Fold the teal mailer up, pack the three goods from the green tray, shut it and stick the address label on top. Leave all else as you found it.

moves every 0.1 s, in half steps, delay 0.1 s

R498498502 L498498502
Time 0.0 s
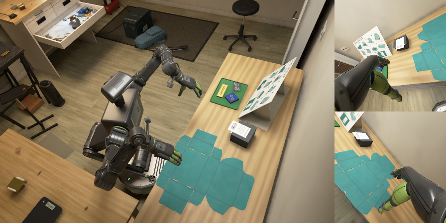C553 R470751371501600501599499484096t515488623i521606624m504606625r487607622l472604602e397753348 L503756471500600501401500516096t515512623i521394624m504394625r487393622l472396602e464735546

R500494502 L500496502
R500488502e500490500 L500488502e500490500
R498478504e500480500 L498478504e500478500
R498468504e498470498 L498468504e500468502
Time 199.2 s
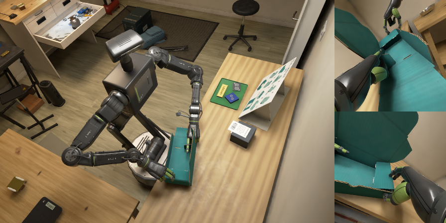C553 R462801368526596492585473455057t516522624i524594624m504594625r490541566l479539559e355743374 L498821424493593463513538592000t520411577i529350589m506460564r490462558l478462554e515777538

Rt501503499 L504524506i507502503
Rt501504499 L502518504i500504507
L502512502i490506510
Rt500502500 L504508502i486510513
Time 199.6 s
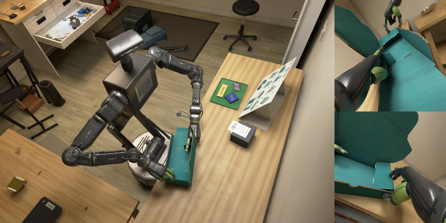C553 R462801368526596492585473455056t517523624i524594624m504593625r490541566l479539559e355743374 L499822424493593464513537592000t520411577i534350587m506460564r490462558l478462554e516777538

R502508502502500504500 L506508504i486510513
L506510504i487512512
Li492510510
Li499509510
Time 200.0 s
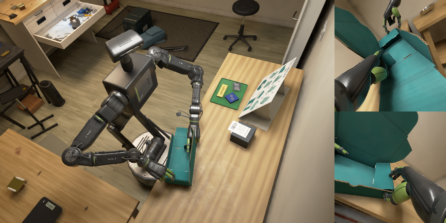C553 R462801368526596492585473455056t517524624i525594624m504594625r490541566l479539559e355743373 L498821424494593465514536592000t520411578i520357597m506460564r490462558l478462554e516776538

R504500500500500500500 L504500500500500500500i507505506
Li512505507
Li512503504
Rm502499500 Li512501500
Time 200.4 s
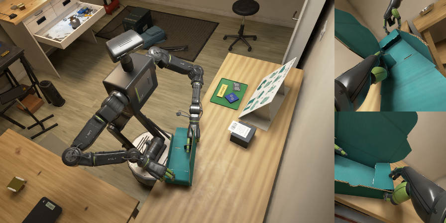C553 R463801368527596492585472455055t517524624i525593624m504593625r490541566l479539559e355744374 L499820424494593463514537592000t520411578i526359600m506460564r490462558l478462554e516776538

Ri499500500 Li507501500
hold
L500506502502500500500i488499499
R500500502506498498500 Li488498498
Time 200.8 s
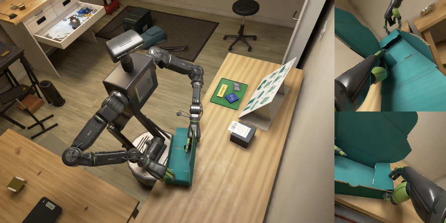C553 R463801368527596492585472455055t517523624i525593624m504592625r490541566l479539559e355744374 L499821424494593464514537592000t520411577i535357596m506460564r490462558l478462554e516776538

R500500502514496496500 Li488499498
R500500504518494494500e482516514 Li489502500
R500500504518494492500 Li493504504
R500502504512496494500t501503499 Li500505507
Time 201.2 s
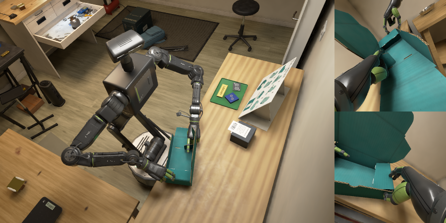C553 R463801368531595502585473455055t516524624i525594624m505593625r490541566l479539559e352746377 L499821424493593464514537592000t520411577i519355594m506460564r490462558l478462554e516776538

Li509504507
Rt501503499 Li512505507
Li512505506
R502498502500500500500t501502500 L500500502500500500500i511506506
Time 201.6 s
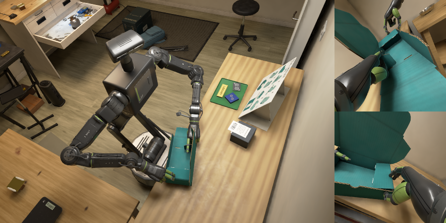C553 R463801369533594505585472455053t517525623i525594624m505593625r490541566l479539559e351747377 L499820424493593463514537592000t520411578i528356597m506460564r490462558l478462554e516776538

Li506504503
Li500497496
Li489495494
Li488495493
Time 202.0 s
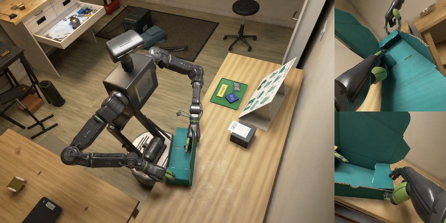C553 R463801368534594505585472455053t517525624i524594624m505593625r490541566l479539559e351747377 L498821424493593463514537592000t520411577i534356596m506460564r490462558l478462554e516777538

Li488497495
Li489501499
Li494504505
Li503504507
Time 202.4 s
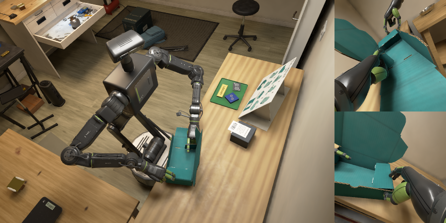C553 R463801368533594505585472455053t517525624i524594624m505593625r490541566l479539559e351747377 L498821424493593464514537592000t520411577i520353591m506460564r490462558l478462554e516777538

L498502502i512504507
L496506504i512505507
L494510504i511508509
L496508504i509509509
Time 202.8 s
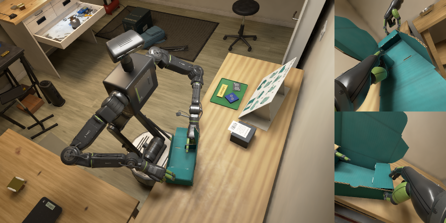C553 R463801368533594505585472455053t517526624i524594624m505593625r490541566l479539559e351747377 L498821424493593463514537592000t520411578i528356596m506460564r490462558l478462554e515777538

R500500506 Li502506506
R502500508e502510502 Li494498498
R502500510e500514504 Li488494494
R502502510e500514504 Li492496496
